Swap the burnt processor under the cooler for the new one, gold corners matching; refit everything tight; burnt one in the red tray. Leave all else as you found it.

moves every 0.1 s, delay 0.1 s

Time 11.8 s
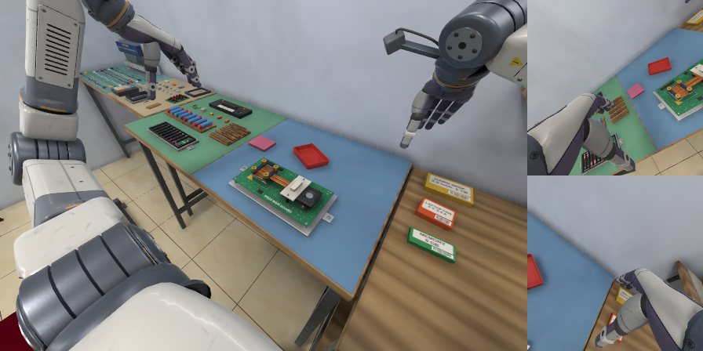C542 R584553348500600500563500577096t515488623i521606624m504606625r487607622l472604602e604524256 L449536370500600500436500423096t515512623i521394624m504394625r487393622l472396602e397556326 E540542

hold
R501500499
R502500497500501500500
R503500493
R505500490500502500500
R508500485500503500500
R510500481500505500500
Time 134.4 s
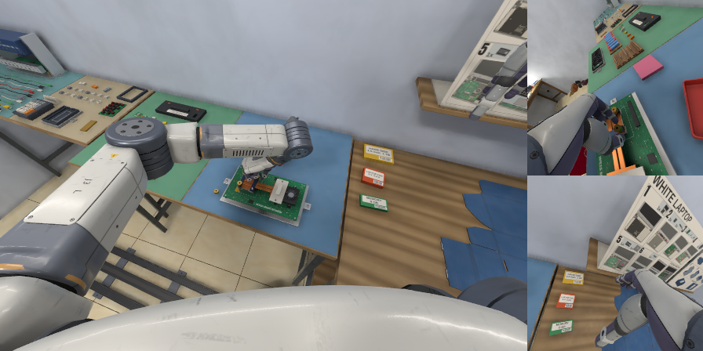C554 R606551333500600500572500569096t515488623i521606624m504606625r487607622l472604602e640541263 L496627345500600500597500477010t515471624i515435625m507456569r490460561l478461555e444567316 E495554

Lm500500502r500499503l500500503
Lm500500502r500500502
L500500500500501500500m499500502r500500502l500500502e500495501
L500500500500518500500m499500502e492479503
L500500501500542500500m500500502e481467504
L499499500500559500500m500500502
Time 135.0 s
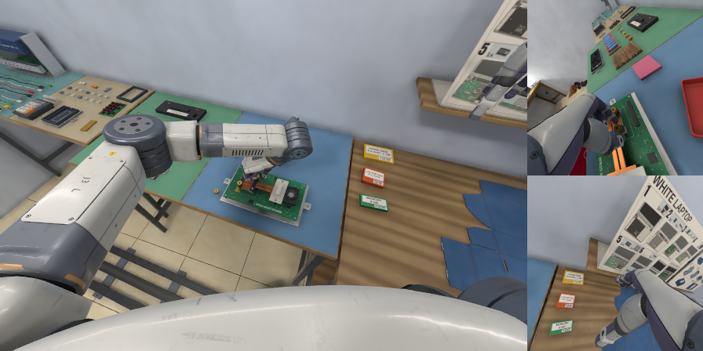C554 R606551333500600500572500569096t515488623i521606624m504606625r487607622l472604602e640541263 L496628345500600501595500470010t515471624i515435625m506456572r490459566l478461559e443564317 E495554

L499500499500564500500
L499499499500565500500
L500500500500565500500
L500500500500565500500e448480485
L500500500500566500500
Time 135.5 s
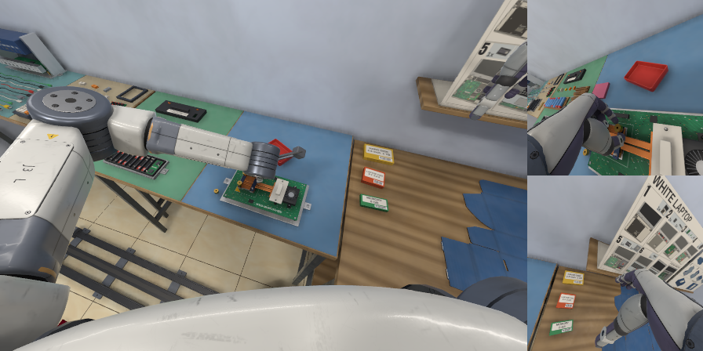C554 R606551333500600500572500569096t515488623i521606624m504606625r487607622l472604602e640541263 L496627345500600500521500402010t515471624i515435625m506457574r490459566l478461559e423552315 E495554

L500499500500561500500e465477485
L500500500500555500500
L500500501500548499500e495466494
L500500502500537499500
L501498503500525499500
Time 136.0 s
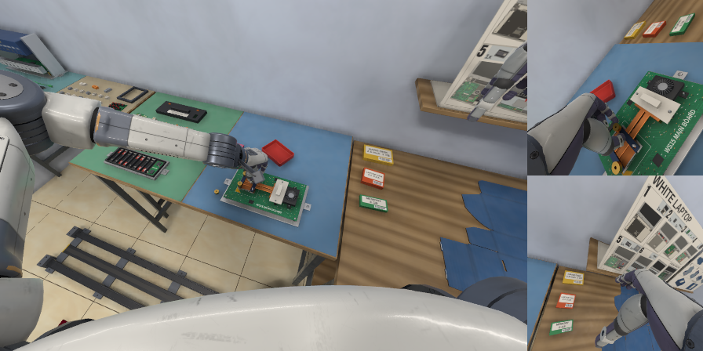C554 R606552333500600500573500569096t515488623i521606624m504606625r487607622l472604602e640541263 L496629344499600500428499430010t515471624i515435625m506457574r490459566l478461559e409540309 E495554

L501499502500519499500e517476502
L500499501500517500500e508489501
L500500502500517500500
L500500501500517500500e481531498
L499501500500518500500
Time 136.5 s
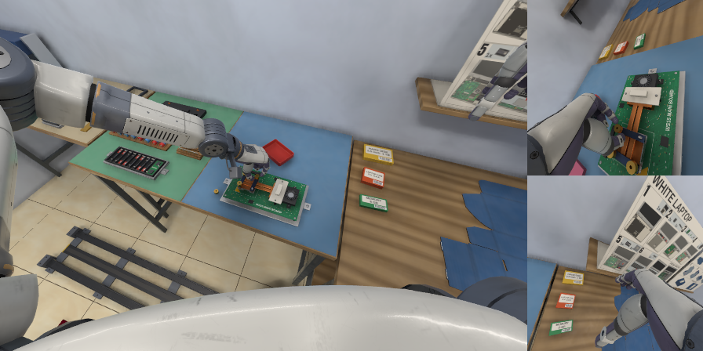C554 R605552333500600500572500569096t515488623i521606624m504606625r487607622l472604602e640541263 L496628345499600501408500460010t515471624i515435625m506457574r490459566l478461559e413532309 E495554

L499501500500524500500e479556496
L500500500500533500500e487565496
L499501500500539500500e500565498
L499501500500546501500
L500500500500555501500
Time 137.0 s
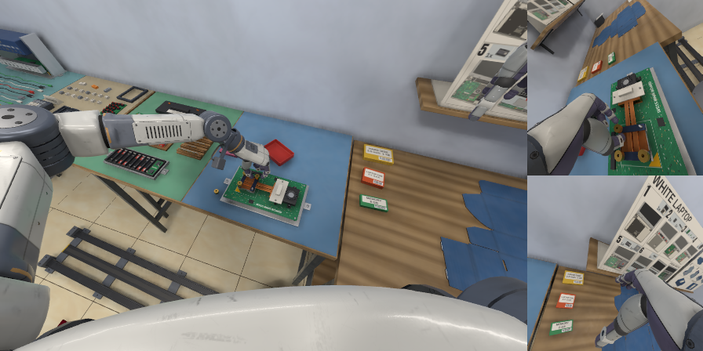C554 R606552333500600500573500569096t515488623i521606624m504606625r487607622l472604602e640541263 L496628345500600501400500505010t515471624i515435625m506457574r490459566l478461559e406558308 E495554

L501500500500563501500
L501500500500567500500e562503520
L501500500500567501500
L501499500500566501500
L500499500501566502500e561491509
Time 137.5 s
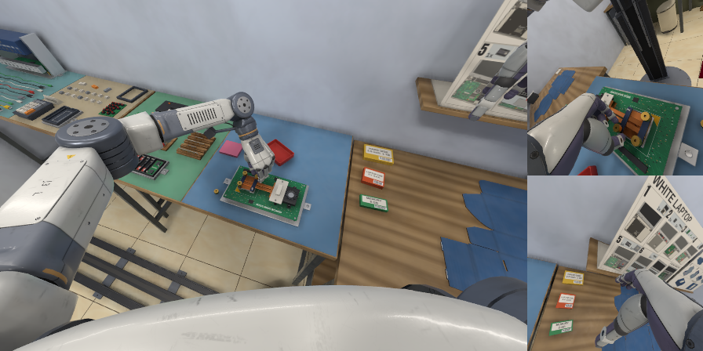C554 R606552333500600500573500569096t515488623i521606624m504606625r487607622l472604602e640541263 L496628345501600501443500582010t515471624i515435625m506457574r490459566l478461559e429565315 E495554

L500499500501567502500
L500499501501566502500
L500499501501566502500
L500499501501553502500t500496500i500504500e514497499
L499499501501529501500
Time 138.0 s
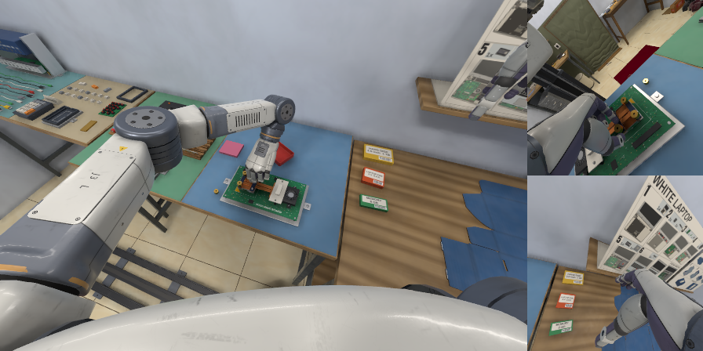C554 R606552333500600500573500569096t515488623i521606624m504606625r487607622l472604602e640541263 L496628344501600500548500588010t515471624i515435625m506457574r490459566l478461559e451561317 E495554

Lt500496500i500504500
Lt500496500i500504500
L500500501501500501500t500501500i500504500
Lt501499500i500501500
Lt501495499i501504499m500500499
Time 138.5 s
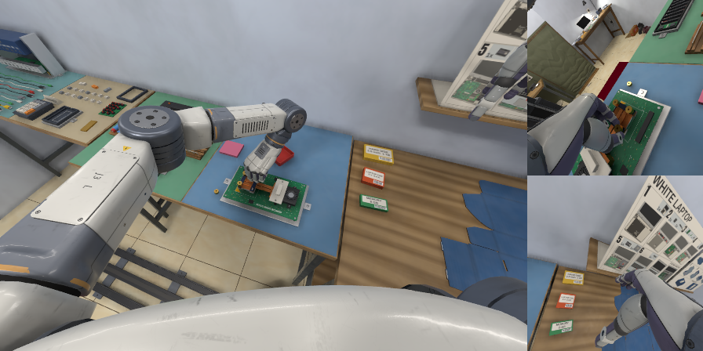C554 R606552333500600500572500569096t515488623i521606624m504606625r487607622l472604602e640541263 L496628345500600500577500564004t514468625i515440626m506457574r490459566l478461559e452562317 E495554

Lt501491497i501508497m500500497r500500497l501500497
L500501501500487500500t501495498i501505498
L500501500500463499500t501495499i501505499m500500497r500500497
L499500500500443499500m500500497r500500497l500499498e482513499
L499500500500436499500m500500497
